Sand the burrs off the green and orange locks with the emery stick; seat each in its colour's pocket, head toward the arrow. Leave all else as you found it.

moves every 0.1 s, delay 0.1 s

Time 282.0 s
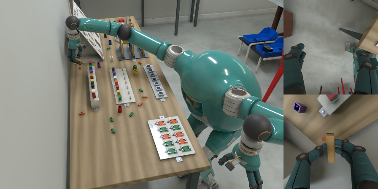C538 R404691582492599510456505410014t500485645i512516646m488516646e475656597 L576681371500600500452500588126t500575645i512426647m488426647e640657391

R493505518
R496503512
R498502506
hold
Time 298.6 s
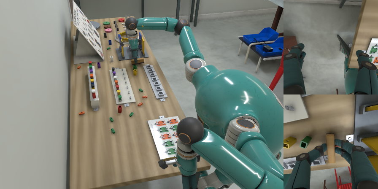C538 R491701596509600500494501600014t500484646i512515647m488515646e559652603 L531682368500600500481500598126t500575645i512426647m488426647e590654335

hold
hold
hold
R500500500
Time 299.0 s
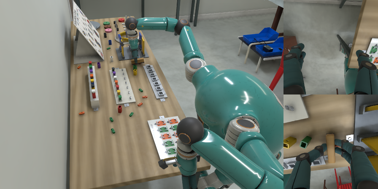C538 R491701596509600500494501600014t500484646i512515647m488515646e559652603 L531682368500600500481500598126t500575645i512426647m488426647e590654335

R500494500
R501487498
R502482489500495500500
R504480478500489500500
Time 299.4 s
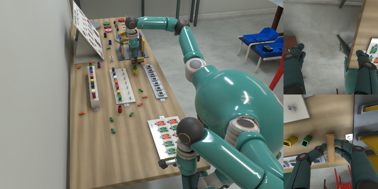C538 R491697595509600500493501600014t500484646i512515647m488515646e558652603 L531681368500600500481500598126t500575645i512426647m488426647e590654335

R506482463500482500500
R508485452500476500500
R509491444500473500500
R510496441499471500500
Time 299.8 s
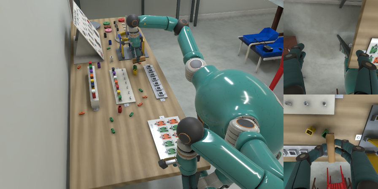C538 R494691581508600503469500595014t500484646i512515647m488515646e556652602 L531681368500600500481500598126t500575645i512426647m488426647e590654335

R510500439499470500500
R510502439499470500500
R510506440499471500500
R510509442499473500500
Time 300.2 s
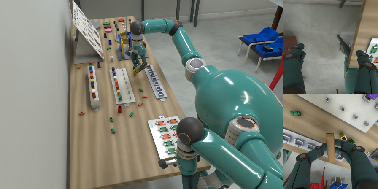C538 R498690556506600506431500573014t500484646i512515647m488515646e546653601 L531681368500600500481500598126t500575645i512426647m488426647e590654335

R510510452499477500500
R510508464499483499500e475500488
R507505481499491499500e487499493
R503501494
